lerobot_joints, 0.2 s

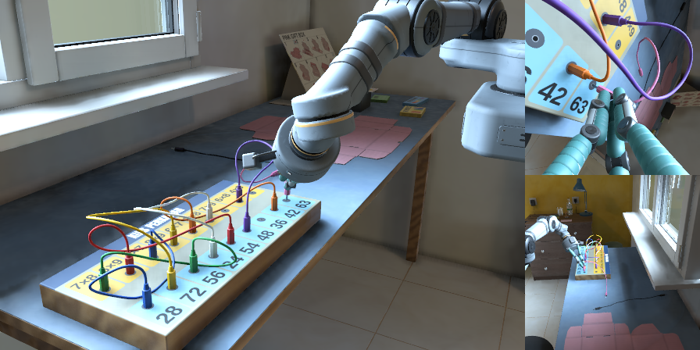R joints 30 -108 81 44 -75 116 140, 443 222 88, 47 -63 -62, 86 18 47, 6. Torso joints 724. Camera 58 1030 430, 45 -82 -35, -88 -48 0
{"j1.pos": 30.4, "j2.pos": -107.8, "j3.pos": 80.6, "j4.pos": 44.0, "j5.pos": -75.1, "j6.pos": 115.5, "j7.pos": 140.0, "grip.pos": 5, "t1.pos": 723.9}

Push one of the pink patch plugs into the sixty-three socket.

{"j1.pos": 30.0, "j2.pos": -107.3, "j3.pos": 81.3, "j4.pos": 43.6, "j5.pos": -74.9, "j6.pos": 115.3, "j7.pos": 140.3, "grip.pos": 0, "t1.pos": 723.9}
